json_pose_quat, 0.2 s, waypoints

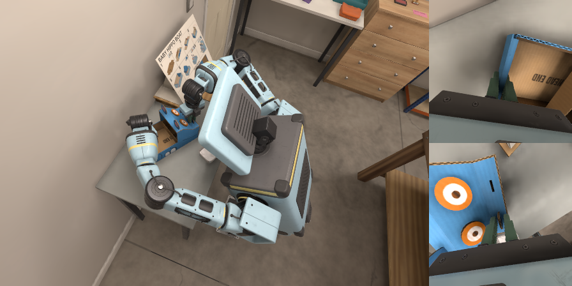R 462 -126 990, 0 0 -100, -50 -87 0, 16. L 612 66 906, 0 0 -100, -50 -86 0, 9. Base. Camera 227 457 1881, 8 -49 -87, -93 -36 12
{"right": {"position": [0.462, -0.126, 0.990], "rotation": [0.001, -0.966, 0.259, 0.002], "gripper": 0.016}, "left": {"position": [0.612, 0.066, 0.906], "rotation": [0.001, -0.965, 0.261, 0.001], "gripper": 0.009}, "base": [0.000, 0.000, 0.000]}

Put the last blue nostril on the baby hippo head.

{"right": {"position": [0.460, -0.134, 1.018], "rotation": [0.001, -0.964, 0.266, 0.002]}, "left": {"rotation": [0.000, -0.966, 0.260, 0.001], "gripper": 0.000}}
